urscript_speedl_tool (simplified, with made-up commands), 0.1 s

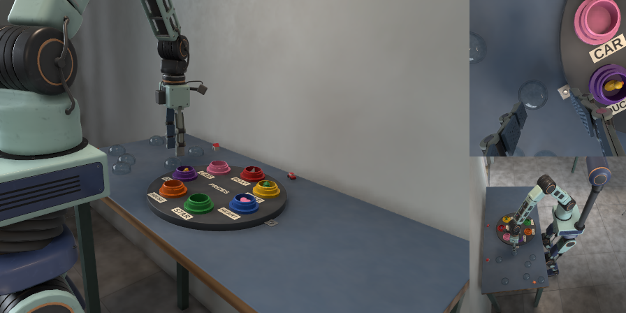R -165 335 1042, 0 100 0, 47 0 -88, 68. Base. Camera 412, 1 33 94, 100 -4 0

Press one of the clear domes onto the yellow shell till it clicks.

speedl(in_tool([0.011, -0.062, 0.024, -0.02, -0.01, -0.74]), a=5)
rq_move(130)
set_base([0.000, 0.000, 0.00])
